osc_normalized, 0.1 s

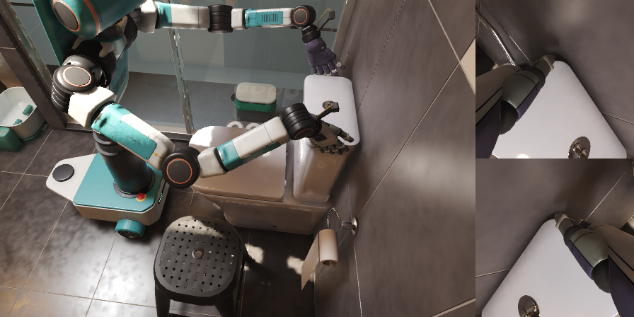R 801 -77 817, 30 92 -25, 52 -37 -77, 26, tips 55 104 74, 27 140 93, 5 150 97, -17 140 93, -40 121 81. L 806 148 817, 27 -93 -24, -47 -34 82, 26, tips 56 -104 74, 27 -140 93, 5 -150 97, -17 -141 93, -39 -120 82. Camera 594 -782 1508, -7 60 -79, 99 12 1

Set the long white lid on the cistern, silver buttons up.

[0.001, -0.001, -0.014, 0.000, 0.000, 0.000, 0.77, 0.000, 0.000, 0.000, 0.000, 0.000, 0.000, 0.000, 0.000, 0.000, 0.000, 0.000, 0.000, 0.000, 0.000, 0.000, -0.001, -0.002, -0.012, 0.000, 0.000, 0.000, 0.76, 0.000, 0.000, 0.000, 0.000, 0.000, 0.000, 0.000, 0.000, 0.000, 0.000, 0.000, 0.000, 0.000, 0.000, 0.000]
